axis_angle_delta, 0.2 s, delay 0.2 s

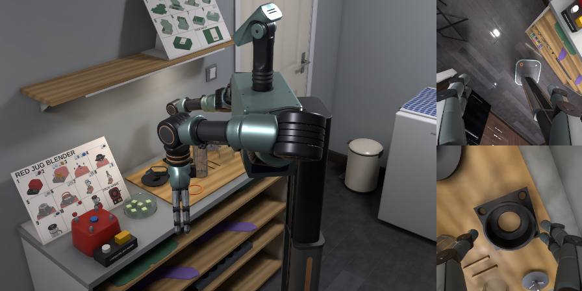R 335 -715 69, 0 0 -100, 28 -96 0, 105, tips 0 -62 146, 12 61 147, -12 60 146. L 314 325 445, 0 0 -100, 0 -100 0, 126, tips 0 75 145, 12 -74 147, -12 -74 147. Base. Camera 291 1334 1158, -7 -88 -46, -100 8 -2

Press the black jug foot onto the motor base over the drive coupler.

right position: 0.0 0.1 -1.9; rotation: -0.94 0.25 0.24 0.2; gripper: 10.6; thumb: 0.0 0.0 0.0; index: 0.0 0.0 -0.1; middle: 0.0 0.0 0.0
left position: 0.0 0.0 0.0; rotation: -0.99 -0.13 0.02 0.1
base: 0.0 0.0 0.0
